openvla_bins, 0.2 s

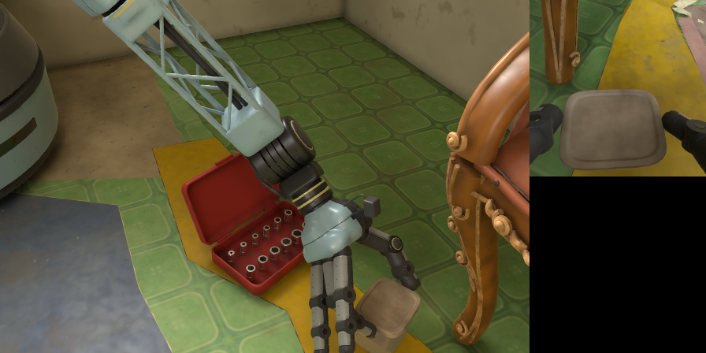R 181 188 777, 57 82 -4, -68 44 -58, 95, tips 0 -65 176, 30 120 161, 0 53 178, -30 120 161. Camera 716, 1 -78 -63

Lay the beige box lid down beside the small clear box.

128 124 125 128 128 128 131 128 133 127 128 124 131 128 125 127 128 124 131
